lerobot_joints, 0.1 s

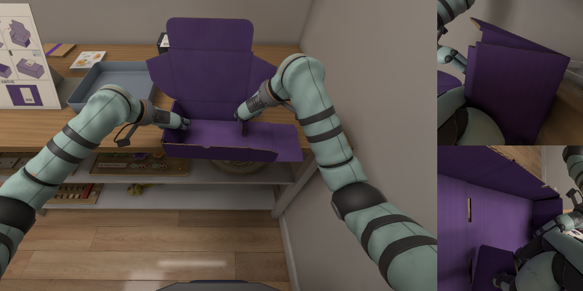R joints 58 19 -11 92 93 -116 -42, 591 -74 893, 55 3 -84, -33 93 -18, 0, tips 19 34 103, 17 44 105, 4 36 103. L joints 50 43 -26 101 90 -75 -39, 584 127 860, 54 -4 -84, 4 100 -3, 19, tips 13 -23 104, 17 -54 104, 3 -54 103. Torso joints 176. Base. Head 0 40. Camera 185 0 1285, 61 0 -79, 0 -100 0
{"right_j1.pos": 57.7, "right_j2.pos": 19.4, "right_j3.pos": -11.1, "right_j4.pos": 91.9, "right_j5.pos": 93.4, "right_j6.pos": -115.7, "right_j7.pos": -42.4, "right_grip.pos": 0, "right_thumb_x.pos": 18.8, "right_thumb_y.pos": 34.5, "right_thumb_z.pos": 102.9, "right_index_x.pos": 17.2, "right_index_y.pos": 43.7, "right_index_z.pos": 104.8, "right_middle_x.pos": 3.8, "right_middle_y.pos": 35.9, "right_middle_z.pos": 102.6, "left_j1.pos": 49.9, "left_j2.pos": 43.2, "left_j3.pos": -25.9, "left_j4.pos": 100.7, "left_j5.pos": 90.1, "left_j6.pos": -74.7, "left_j7.pos": -39.2, "left_grip.pos": 23, "left_thumb_x.pos": 12.8, "left_thumb_y.pos": -22.5, "left_thumb_z.pos": 103.9, "left_index_x.pos": 17.2, "left_index_y.pos": -54.0, "left_index_z.pos": 103.7, "left_middle_x.pos": 3.3, "left_middle_y.pos": -54.0, "left_middle_z.pos": 102.7, "t1.pos": 176.1, "forward.pos": 0.0, "left.pos": 0.0, "turn_left.pos": 0.0, "pan.pos": 0.1, "tilt.pos": 40.1}

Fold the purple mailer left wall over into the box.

{"right_j1.pos": 57.8, "right_j2.pos": 19.3, "right_j3.pos": -11.0, "right_j4.pos": 91.5, "right_j5.pos": 93.2, "right_j6.pos": -115.6, "right_j7.pos": -42.8, "right_grip.pos": 0, "right_thumb_x.pos": 13.9, "right_thumb_y.pos": 66.6, "right_thumb_z.pos": 82.9, "right_index_x.pos": 15.0, "right_index_y.pos": 18.9, "right_index_z.pos": 89.6, "right_middle_x.pos": 4.8, "right_middle_y.pos": 26.9, "right_middle_z.pos": 95.8, "left_j1.pos": 49.1, "left_j2.pos": 42.6, "left_j3.pos": -25.5, "left_j4.pos": 100.2, "left_j5.pos": 90.1, "left_j6.pos": -73.5, "left_j7.pos": -41.6, "left_grip.pos": 6, "left_thumb_x.pos": 13.8, "left_thumb_y.pos": -35.5, "left_thumb_z.pos": 99.9, "left_index_x.pos": 17.2, "left_index_y.pos": -53.0, "left_index_z.pos": 103.7, "left_middle_x.pos": 3.3, "left_middle_y.pos": -57.0, "left_middle_z.pos": 103.7, "t1.pos": 175.7, "forward.pos": -0.1, "left.pos": 0.0, "turn_left.pos": 0.0, "pan.pos": 0.1, "tilt.pos": 40.1}
